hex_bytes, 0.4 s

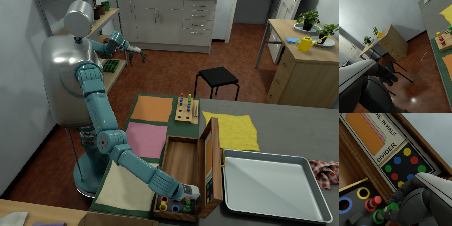R 77 825 404, 0 100 0, 99 0 14, 11, tips 15 33 124, 21 58 126, 4 59 125. L -218 700 1335, 8 100 4, -91 9 -41, 70, tips 15 -4 125, 21 -89 126, 4 -89 125. Base. Camera 927, 0 66 75, 100 0 0

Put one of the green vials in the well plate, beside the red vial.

7FF800851800800800FFF800800800800800800800800800800800800800800800455800800800800800800800800800800800800
